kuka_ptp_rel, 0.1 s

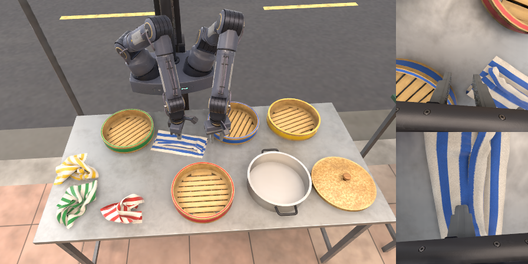R joints -47 69 -29 96 21 30 120, 433 16 780, 0 0 -100, 96 -28 0, 0. L joints -5 50 -8 93 -22 40 28, 510 192 832, 0 -1 -100, 18 -98 1, 34. Torso joints 531. Base. Camera 1286 64 1796, -65 4 -76, 8 100 -2

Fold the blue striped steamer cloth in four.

R: PTP_REL {A1 0.09, A2 0.30, A3 0.14, A4 0.00, A5 0.10, A6 -0.32, A7 -0.02}
L: PTP_REL {A1 0.58, A2 -0.23, A3 0.73, A4 0.32, A5 -0.97, A6 0.06, A7 -2.99}
L: GRIP(31.1)
